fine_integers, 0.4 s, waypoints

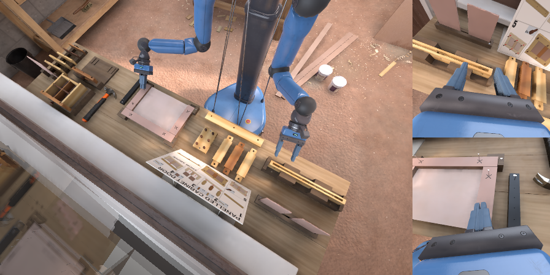R 459 -440 836, 74 21 -64, 28 -96 1, 2. L 469 421 927, 75 16 -64, 21 -98 0, 60. Base. Camera 797 289 1739, -26 -24 -93, -52 85 -7
45920,-43999,83629,-27247,-4021,-12699,209,46884,42124,92689,-27504,-2953,-12885,5985,0,0,0

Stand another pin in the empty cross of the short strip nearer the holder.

45989,-44018,82354,-27369,-3968,-12381,0,47032,41998,92659,-27488,-2838,-12877,5985,4,-5,-2
